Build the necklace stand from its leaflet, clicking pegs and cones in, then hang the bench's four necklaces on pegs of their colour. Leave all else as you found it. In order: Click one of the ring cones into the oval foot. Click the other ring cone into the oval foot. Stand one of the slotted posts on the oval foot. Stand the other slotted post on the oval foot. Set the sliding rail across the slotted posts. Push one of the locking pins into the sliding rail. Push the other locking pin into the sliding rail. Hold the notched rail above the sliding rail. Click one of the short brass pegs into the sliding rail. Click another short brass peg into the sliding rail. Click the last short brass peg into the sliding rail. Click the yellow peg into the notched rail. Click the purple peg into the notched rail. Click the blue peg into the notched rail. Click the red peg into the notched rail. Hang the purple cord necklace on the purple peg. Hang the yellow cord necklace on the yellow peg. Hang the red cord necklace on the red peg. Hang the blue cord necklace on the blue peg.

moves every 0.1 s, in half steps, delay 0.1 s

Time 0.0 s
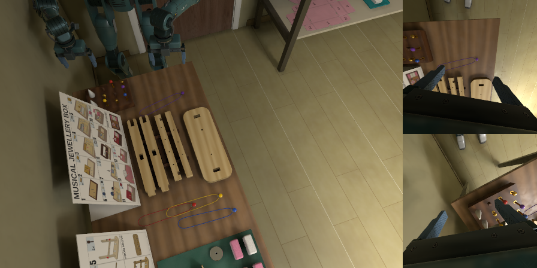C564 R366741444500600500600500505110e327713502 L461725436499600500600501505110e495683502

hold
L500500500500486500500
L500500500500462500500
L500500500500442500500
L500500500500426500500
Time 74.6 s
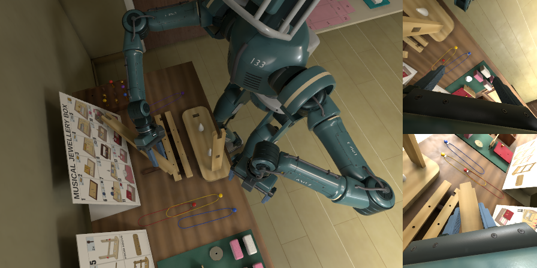C564 R458752340528574439452455424039e438682442 L533719307492599489580500440110e606684292

B460471499
B463474500
B470479500
R499500498 B481487500
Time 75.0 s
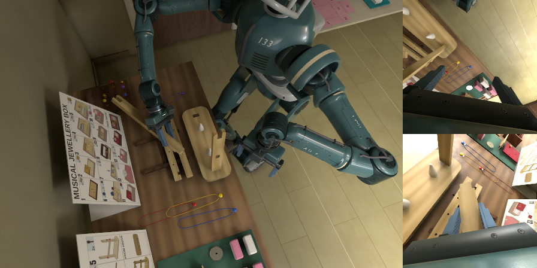C564 R465752360528574438452455425039e445682462 L540718327492599489580500440110e613684311

hold
hold
hold
hold
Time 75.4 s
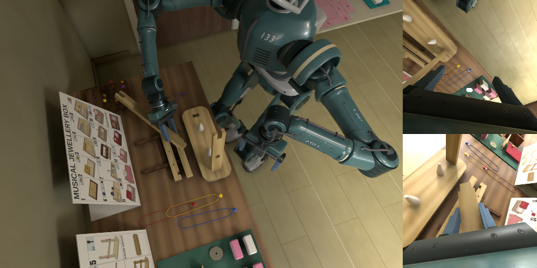C564 R466752363528574438452455425039e448682467 L541719330492599489580500440110e616684316

hold
hold
R500500500499496503500
R501494502494478517500
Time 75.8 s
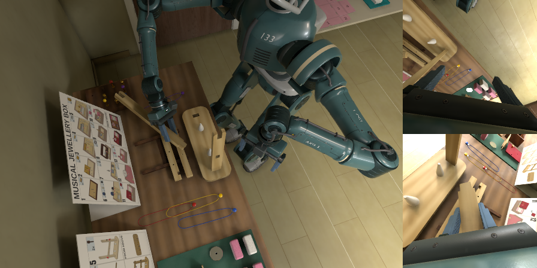C564 R466752363528574438453455425039e448682467 L541719330492599489580500440110e616684316

R504488505488460535500
R511480517486450542500
R519472531486448540500
R524466544484448541500e494476539
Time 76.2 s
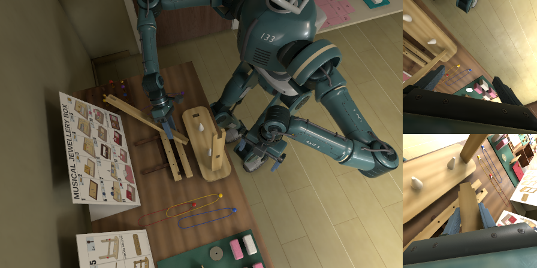C564 R468749366528575440490441420039e447682469 L541719330492599489580500440110e616684316

R528464554485448543500e495466543
R529468557486450542500e496468551
R530474559486450540500e499476548
R528480560486448540500e500484549
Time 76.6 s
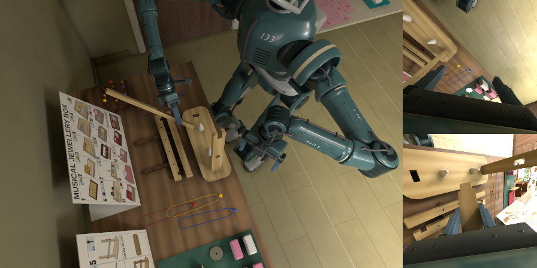C564 R475741379526577442544437436039e446675481 L542719330492599489580500440110e616684316

R527488558486448540500e501488551
R526498554486448540500e502490544
R524506549486448540500e503492535
R521512541486448542500
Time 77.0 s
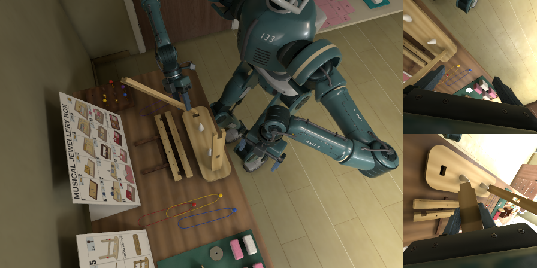C564 R480740391525579444581451468039e447672491 L541719330492599489580500440110e616684316

R520518533486450542500
R520520524486450540500
R523520519486448540500
R526516511486448540500
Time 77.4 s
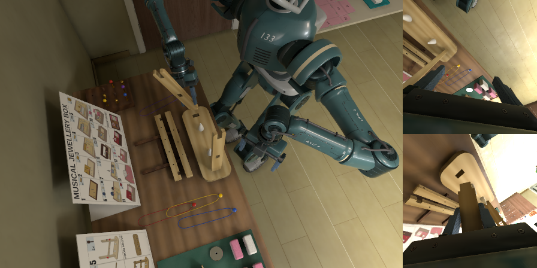C564 R484744397522580444597475503039e447673494 L541719330492599489580500440110e616684316

R529514503487452537500
R522524500491470525500e497506482
R513534501496486510500
R505524502
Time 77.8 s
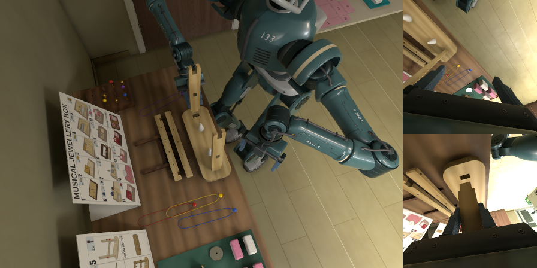C564 R489748398520580443595499532039e446674491 L542719330492599489580500440110e616684316

R500508500
hold
hold
R499512498499502503500
R499526498
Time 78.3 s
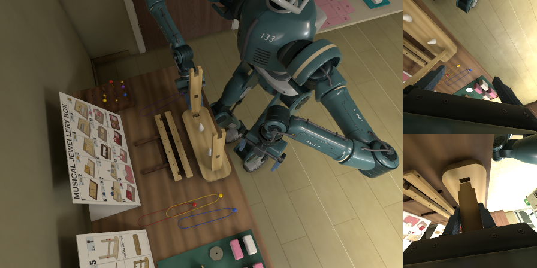C564 R490751398520580443594500533039e446677490 L541719330492599489580500440110e616684316

R499526498
R500520500
R501512497
R502506493
